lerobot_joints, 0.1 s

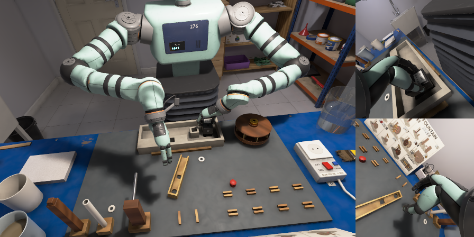R joints 72 51 -69 106 69 -83 92, 543 -116 164, 0 0 -100, 99 14 0, 43, tips 13 11 104, 17 67 105, 4 66 105. L joints 48 49 -62 116 102 -67 -3, 313 60 73, -25 0 -97, 0 100 0, 36, tips 9 -15 107, 20 -63 107, 3 -65 107. Torso joints 253. Base. Camera 934 -70 650, -75 0 -66, 7 100 -7
{"right_j1.pos": 72.3, "right_j2.pos": 51.2, "right_j3.pos": -68.6, "right_j4.pos": 105.9, "right_j5.pos": 68.6, "right_j6.pos": -82.7, "right_j7.pos": 91.9, "right_grip.pos": 53, "right_thumb_x.pos": 12.5, "right_thumb_y.pos": 11.4, "right_thumb_z.pos": 104.3, "right_index_x.pos": 17.3, "right_index_y.pos": 66.7, "right_index_z.pos": 105.4, "right_middle_x.pos": 3.7, "right_middle_y.pos": 66.5, "right_middle_z.pos": 104.9, "left_j1.pos": 47.9, "left_j2.pos": 49.1, "left_j3.pos": -62.3, "left_j4.pos": 116.3, "left_j5.pos": 102.4, "left_j6.pos": -67.4, "left_j7.pos": -2.7, "left_grip.pos": 45, "left_thumb_x.pos": 8.8, "left_thumb_y.pos": -15.3, "left_thumb_z.pos": 107.0, "left_index_x.pos": 20.3, "left_index_y.pos": -63.1, "left_index_z.pos": 106.9, "left_middle_x.pos": 2.6, "left_middle_y.pos": -64.8, "left_middle_z.pos": 107.2, "t1.pos": 253.4, "forward.pos": 0.0, "left.pos": 0.0, "turn_left.pos": 0.0}

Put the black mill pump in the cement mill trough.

{"right_j1.pos": 72.3, "right_j2.pos": 51.2, "right_j3.pos": -68.6, "right_j4.pos": 105.9, "right_j5.pos": 68.6, "right_j6.pos": -82.7, "right_j7.pos": 91.9, "right_grip.pos": 53, "right_thumb_x.pos": 12.7, "right_thumb_y.pos": 11.5, "right_thumb_z.pos": 104.3, "right_index_x.pos": 17.5, "right_index_y.pos": 66.8, "right_index_z.pos": 104.7, "right_middle_x.pos": 3.7, "right_middle_y.pos": 66.6, "right_middle_z.pos": 104.9, "left_j1.pos": 47.4, "left_j2.pos": 49.1, "left_j3.pos": -62.4, "left_j4.pos": 116.8, "left_j5.pos": 100.3, "left_j6.pos": -66.6, "left_j7.pos": -0.9, "left_grip.pos": 27, "left_thumb_x.pos": 10.8, "left_thumb_y.pos": -43.0, "left_thumb_z.pos": 101.1, "left_index_x.pos": 19.0, "left_index_y.pos": -50.4, "left_index_z.pos": 104.7, "left_middle_x.pos": 3.0, "left_middle_y.pos": -50.5, "left_middle_z.pos": 103.2, "t1.pos": 253.4, "forward.pos": 0.1, "left.pos": -0.1, "turn_left.pos": 0.0}
